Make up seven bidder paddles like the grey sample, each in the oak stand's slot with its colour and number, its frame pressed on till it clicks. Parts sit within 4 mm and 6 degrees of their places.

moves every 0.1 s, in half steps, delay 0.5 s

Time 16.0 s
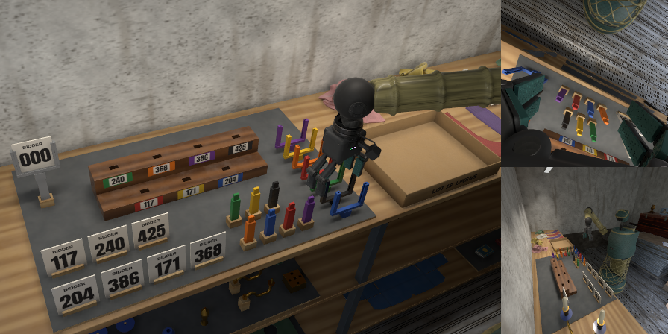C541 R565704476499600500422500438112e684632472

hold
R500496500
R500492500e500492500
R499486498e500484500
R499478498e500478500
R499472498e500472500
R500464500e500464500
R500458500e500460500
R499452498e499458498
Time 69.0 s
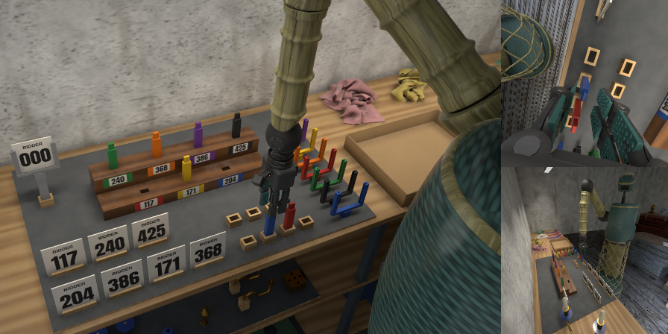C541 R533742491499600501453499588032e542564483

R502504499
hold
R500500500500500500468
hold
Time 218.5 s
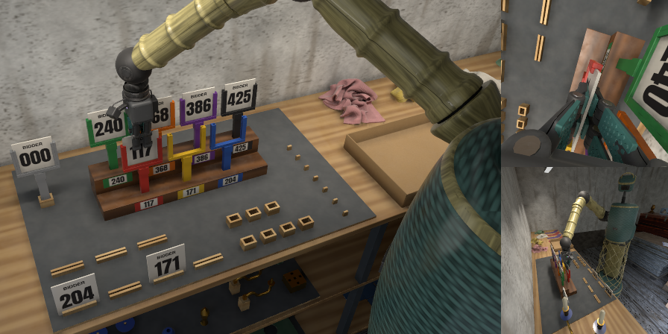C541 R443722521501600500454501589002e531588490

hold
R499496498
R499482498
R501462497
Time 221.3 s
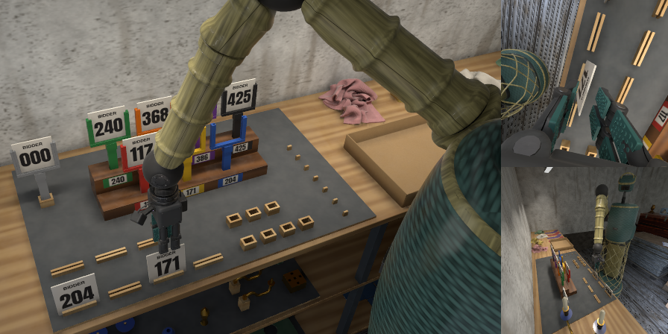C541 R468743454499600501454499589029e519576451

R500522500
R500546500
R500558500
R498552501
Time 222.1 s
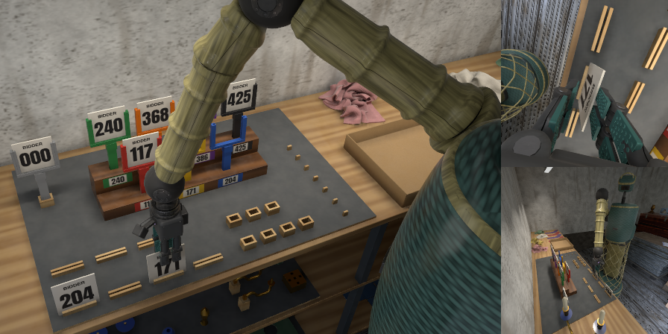C541 R468752454499600501454499589029e515583450

hold
R500498500500500500471
hold
hold
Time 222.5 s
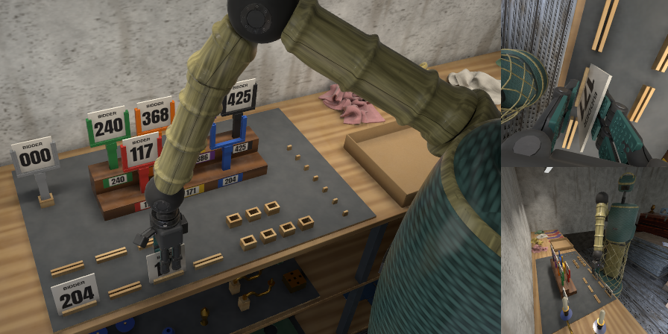C541 R468759454499600501454499589029e512590450

hold
R500496500
R500480500
R501458502
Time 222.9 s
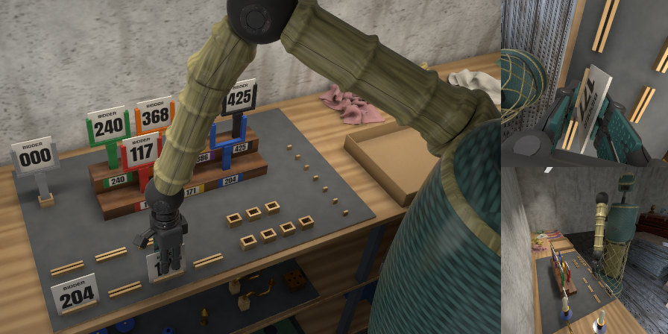C541 R468759454499600501454499589015e512590450

R503432516e531446519
R503416536e543436535
R503418563e549442552
R505432582
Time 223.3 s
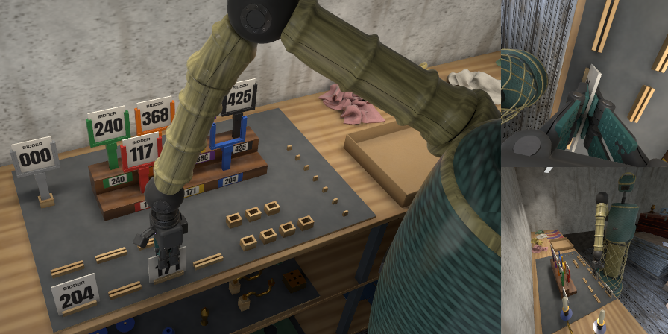C541 R468759454499600501454499589002e512589450

R505440591
R504442593
R504442593e547472564
R505442592e548474561
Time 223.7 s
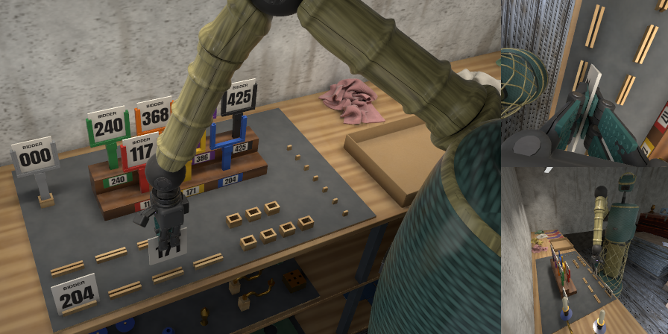C541 R468743459499600501454498589002e518579453

R505444592e549478557
R504444593
R504442593
R503442591
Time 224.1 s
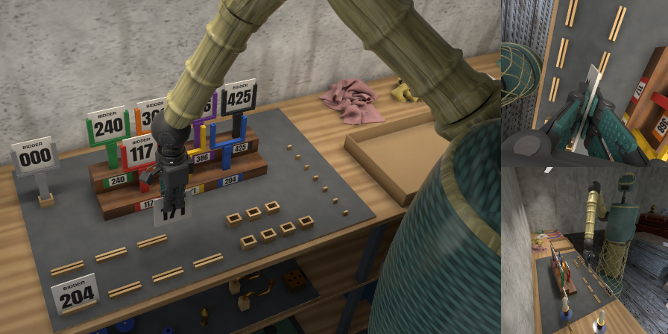C541 R469730479499600501454499589002e529570466

R505444591e545490545
R505444592e546492547
R505446595
R503450591
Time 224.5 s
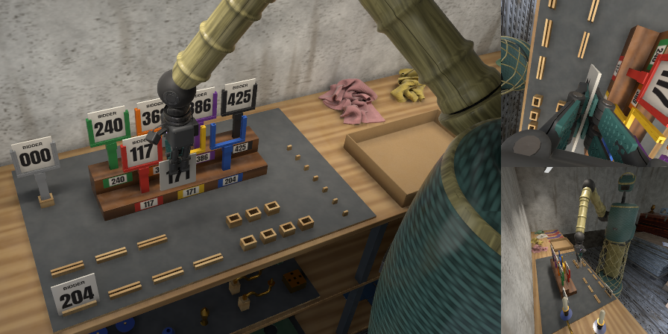C541 R470717500499600501454499589002e540565480

R502466576
R503482558
R503504534e506516522
R499518512
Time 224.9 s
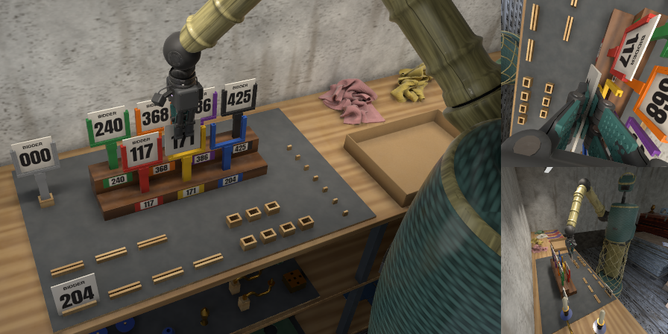C541 R471705520499600501454499589002e550562490

R498516501
hold
R501498497
hold
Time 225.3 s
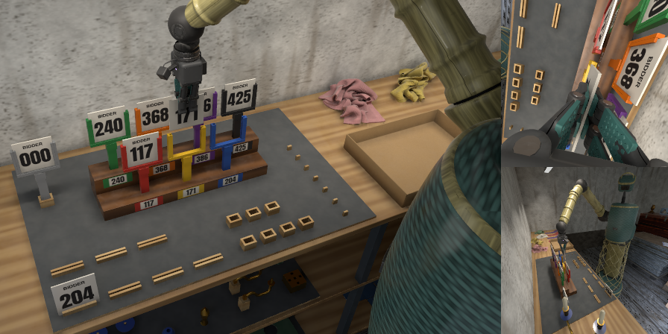C541 R472699536499600501454499589002e556563497

hold
hold
R499502498
R499506498
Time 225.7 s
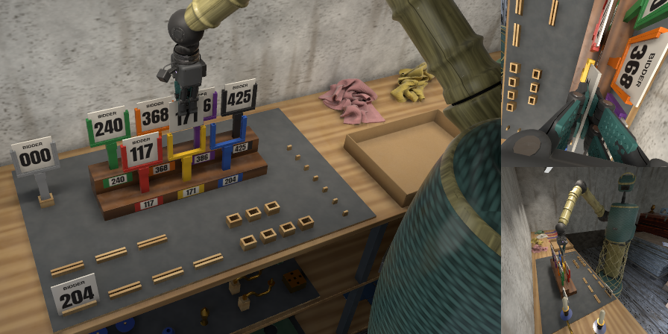C541 R472702537499600501454499589002e555565499

R500510500
R500512500
R500512500
R499512498
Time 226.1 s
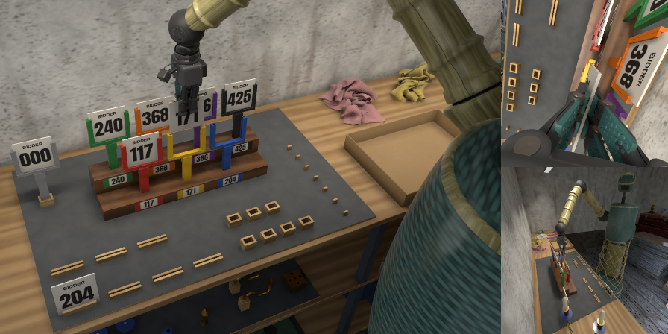C541 R472702537499600501454499589002e555565499

hold
hold
hold
R500518500
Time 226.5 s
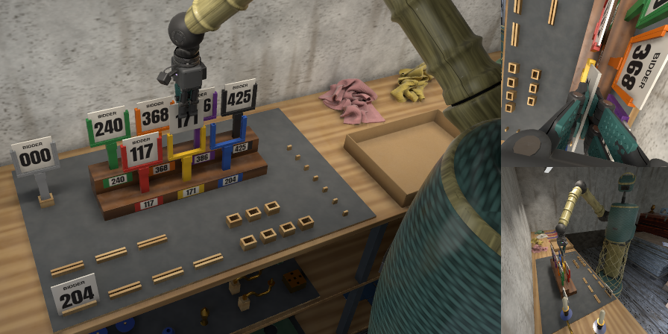C541 R472704537499600501454499589002e554566499

R500540500
R500558500
R497562499e478536510
R499554498e480534509
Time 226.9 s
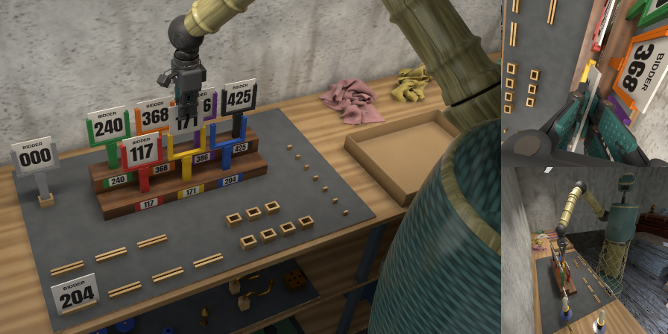C541 R472705537499600501454499589002e554567499

R501540497e485526507
R501526497e491516504
R501514497e495508503
R500506500e498504501
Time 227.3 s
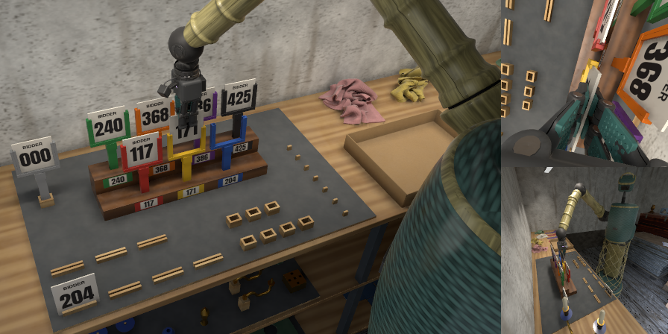C541 R472715537500600501454499589002e551571500

R500502500502502499523e500502500
hold
R500502500500500500500
hold
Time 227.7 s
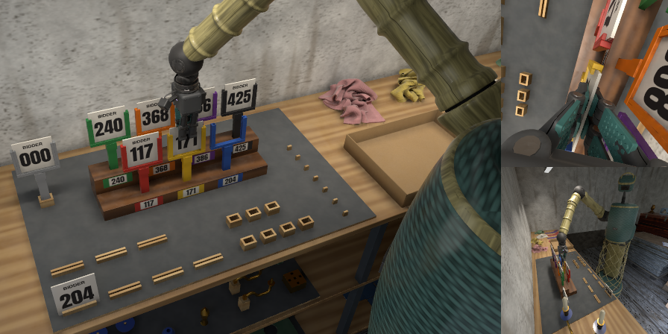C541 R472723537499600501454499589002e547577502

R502494499
R502478499
R498458496
R494434487
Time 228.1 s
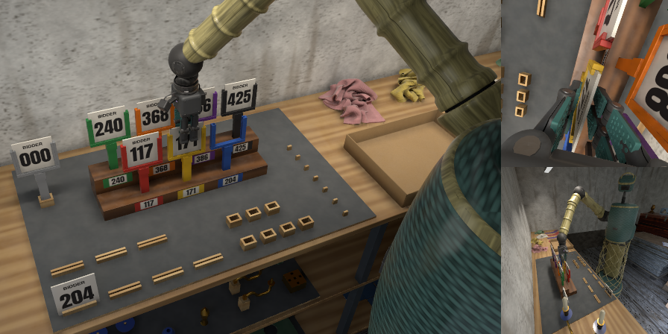C541 R472723537500600502454498589029e547578502

R490420474
R476434449
R464462427e484474457
R454494411e468490455
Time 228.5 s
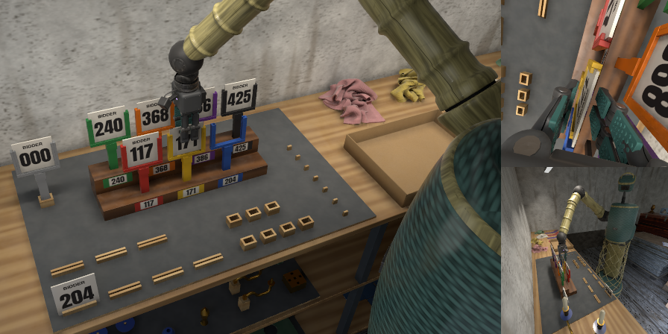C541 R472720537499600502454498589029e548577502

R452514406e457500450
R453522403e451508446
R452522401e453512447
R454522400
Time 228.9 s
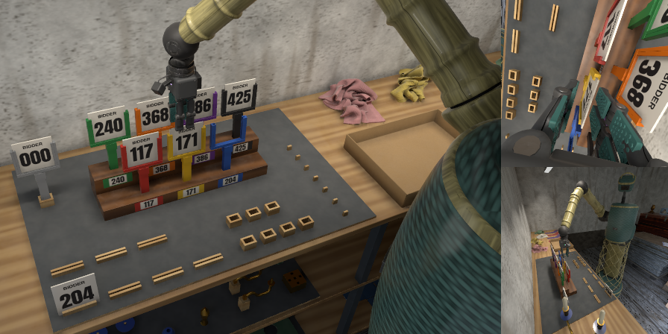C541 R468706529499600502454498589029e550567495

R454522402
R453522403
R451524404e458520447
R453524403e461522450
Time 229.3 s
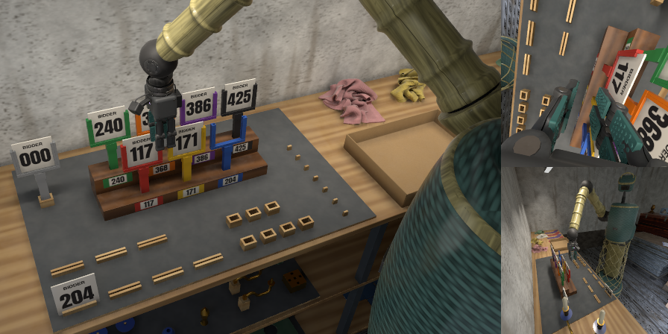C541 R458709508500600502454498589029e541567484

R453522405
R453522405
R452522401
R452524401e465532444
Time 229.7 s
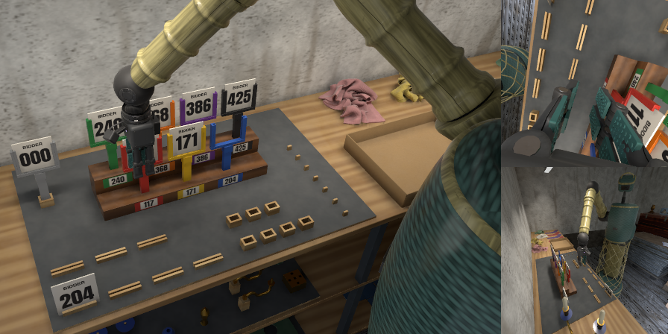C541 R447714487500600502454498589029e531569471

R455524404
R454524407
R454528407
R458542409e467552453
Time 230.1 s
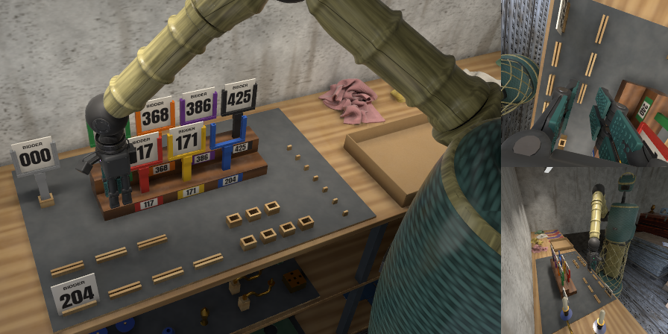C541 R438718468500600501454499589029e522575458

R460556419e468564479
R471572443e471574505
R482580466e475574514
R492564484499498503500
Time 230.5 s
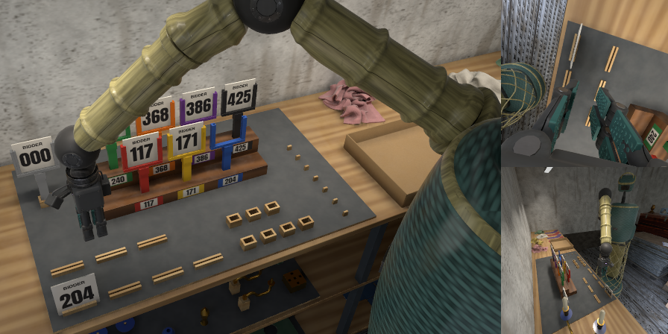C541 R427725445500600501454499589029e514582444

R499540494
R500518500
hold
hold
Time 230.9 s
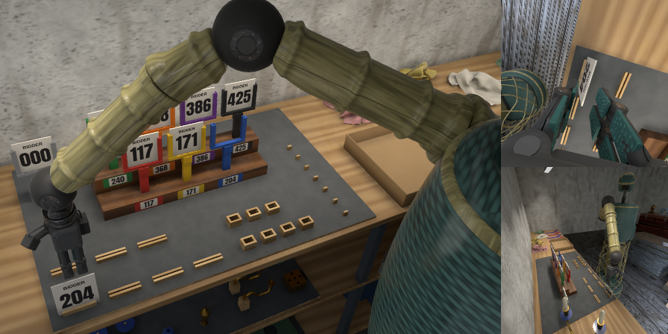C541 R419738429500600502454499589029e507596438

hold
hold
hold
R502522499
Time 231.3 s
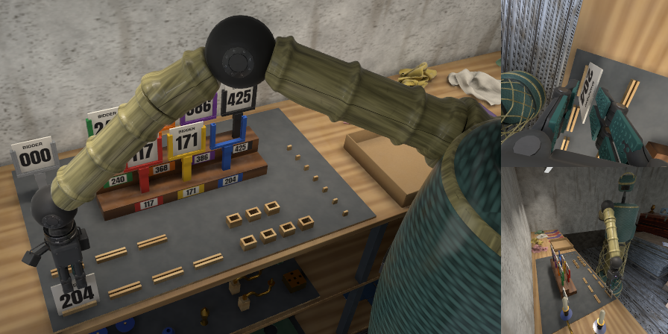C541 R418746428499600501454498589029e504604438

R502546499
R500558500
R498552501
R500534500
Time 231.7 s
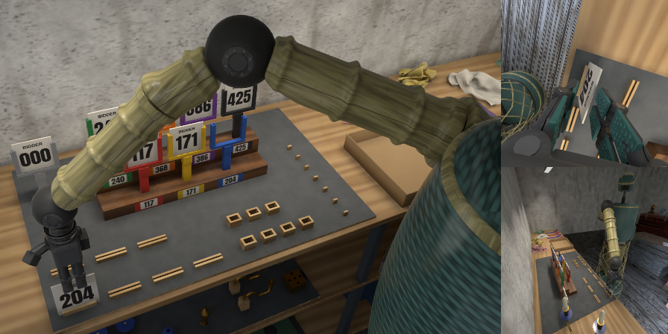C541 R418746428499600501454498589029e504604439

R501516497
R500504500
hold
R500500500
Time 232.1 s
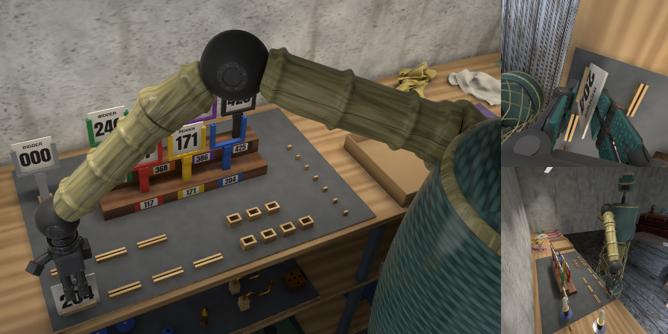C541 R418755428499600501454499589029e502611438

R500498500500502500471
Re500502509
hold
hold
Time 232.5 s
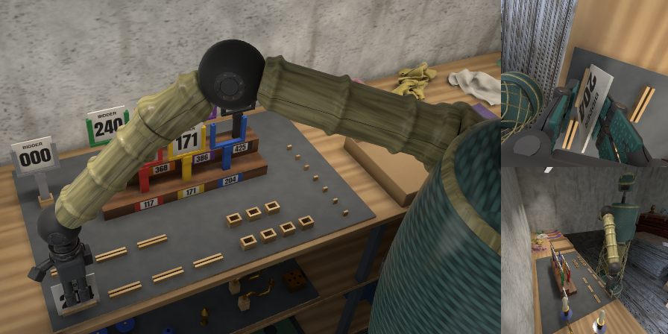C541 R418759428499600501454498589029e501615437

R500498500
R502480499
R503458501
R512430516
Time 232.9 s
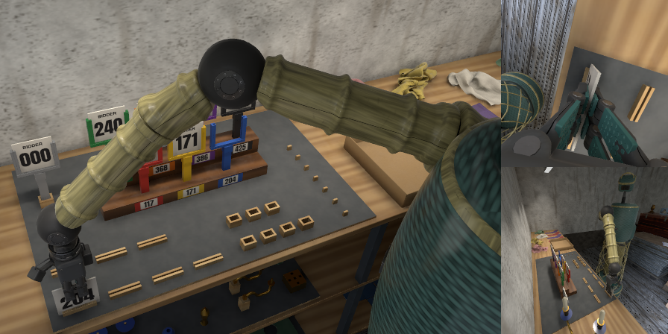C541 R418759428499600501454498589002e502615438

R524414533
R537416556e535416548
R546432571e539426559
R554448583
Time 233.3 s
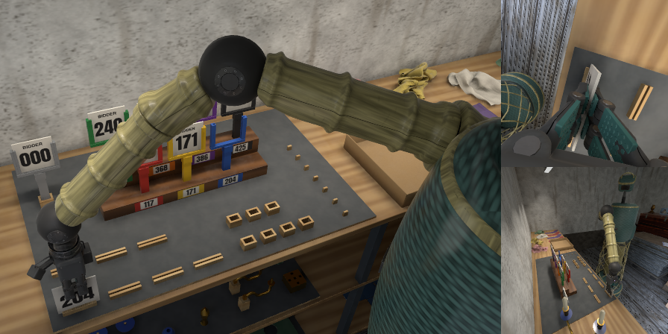C541 R418756428499600501454498589002e502613439

R558458588
R558464588499498498500
R558464588e543454564
R558464588e546456565
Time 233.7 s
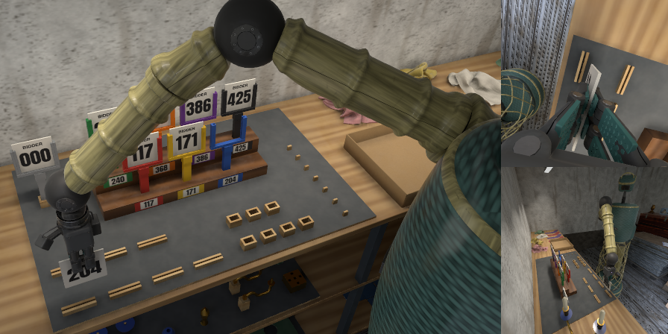C541 R424739437498600502454498589002e507597443

R558464588e548458561
R558464588e549462559
R558464588e551464558
R558464586e552466555
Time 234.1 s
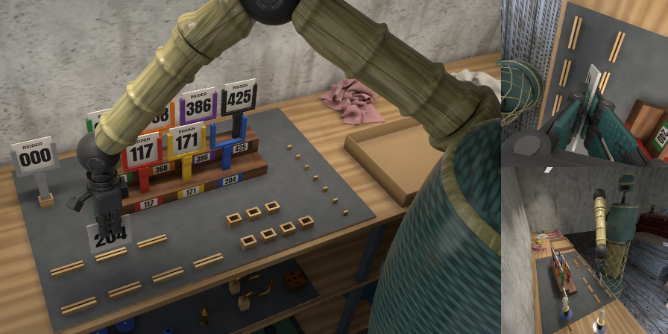C541 R437730455499600501453499589002e516584456

R558464588e556468553
R558464588e558470553
R558464588e559472552
R559464585e559474552
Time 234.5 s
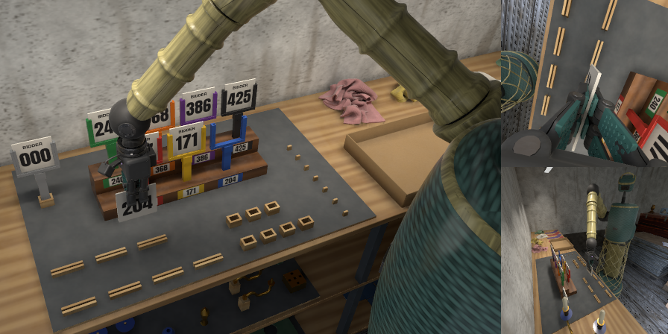C541 R450722475499600501453499588002e527574469

R558464586e561476551
R558464586e562480548
R558464586e565482545
R558464588e565484545
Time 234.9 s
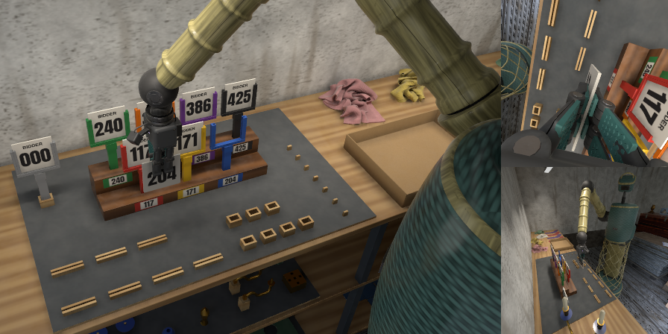C541 R462715494499600501453499588002e539567482

R556464587e564486543
R558466586e565490540
R558466586e566492538
R558468588e564496538
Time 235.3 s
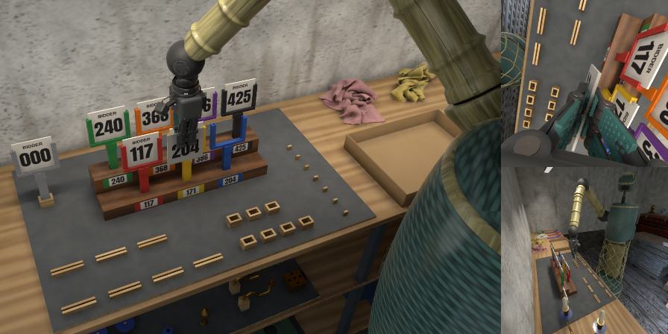C541 R475707513499600501453499588002e553561493

R555474585e559500537
R548498570e539510532
R535518552e522516527
R518528529
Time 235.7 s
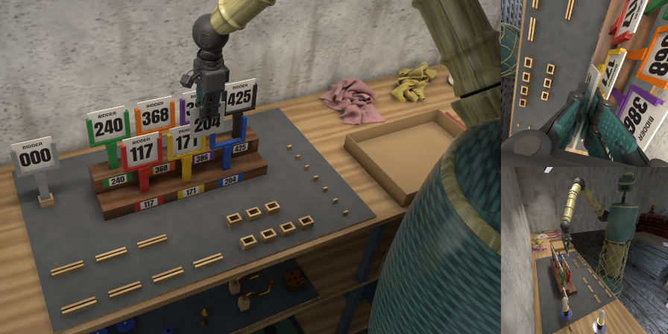C541 R488700532499600501453499589002e569558503

R504528509
R499518498
hold
hold
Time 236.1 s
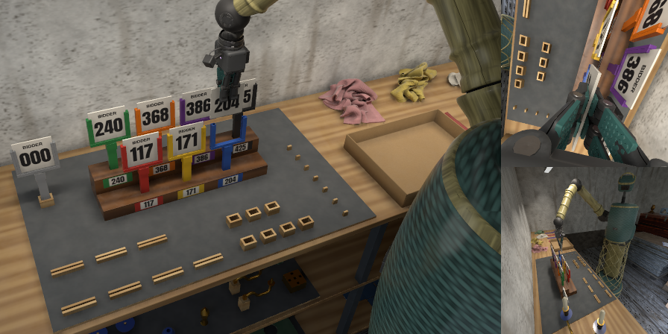C541 R500697549499600501453499589002e581559511

hold
R499502498
R497506499499500498500
R497510499
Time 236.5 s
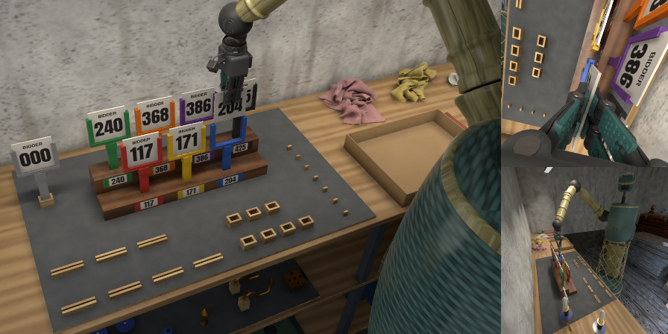C541 R501702552499600501453499588002e581562514

R499510498
R501512497
R501512497
hold
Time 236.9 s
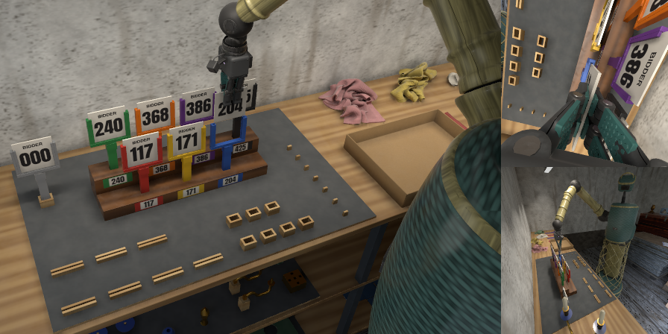C541 R501702552499600501453499589002e581562514

hold
hold
R499518498
R499540498e489526514
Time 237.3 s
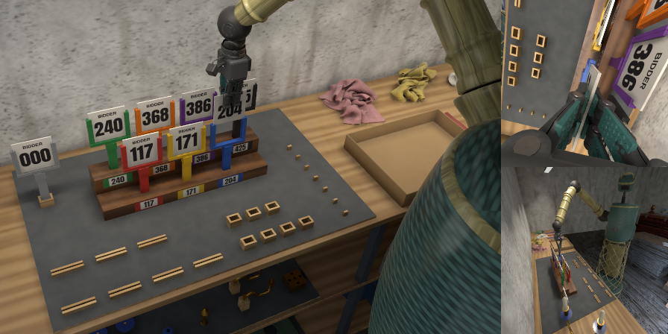C541 R501705552500600501453499589002e579563514

R500558500
R500562500
R500554500
R499540498
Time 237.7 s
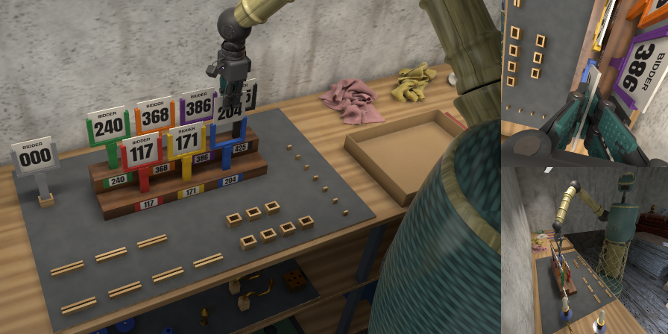C541 R501705552500600501453499588002e579564515

R499524498
R501512497
R500504500
R500504500500500500523
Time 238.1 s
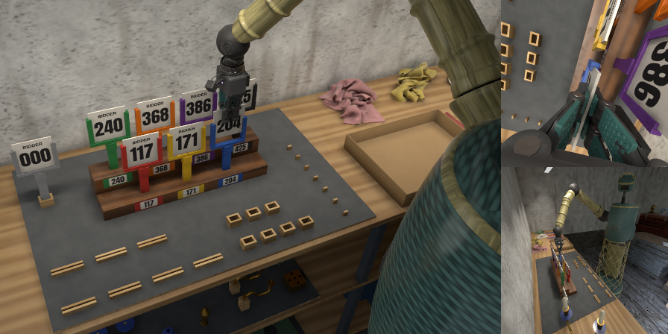C541 R501718552500600500453500589002e574570517

hold
R499502498
hold
R501494497
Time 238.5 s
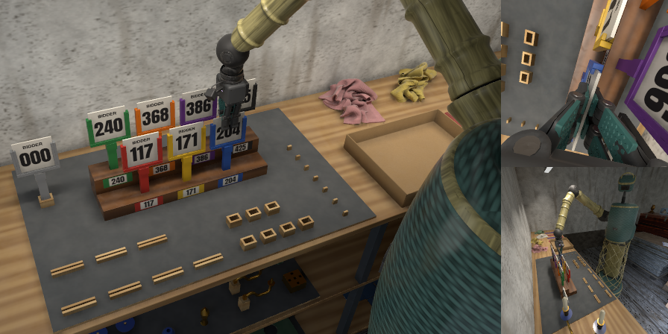C541 R501723552500600501453499588002e571574518

R501478497
R501460497e522478496
R502436495e532464492
R508422485500498500500e535450481
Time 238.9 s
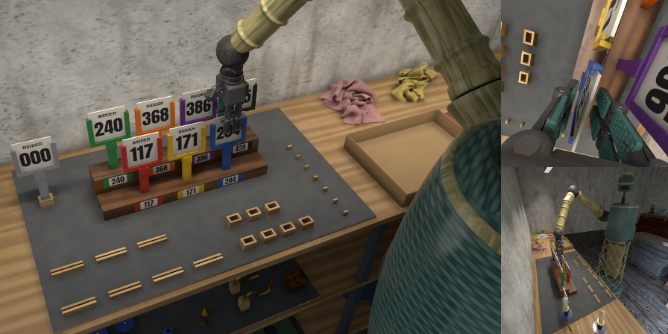C541 R500724552500600501453499588029e571574518

R521422459e536434468
R533432434e536430459
R540442420e535428453
R546452414e534434449
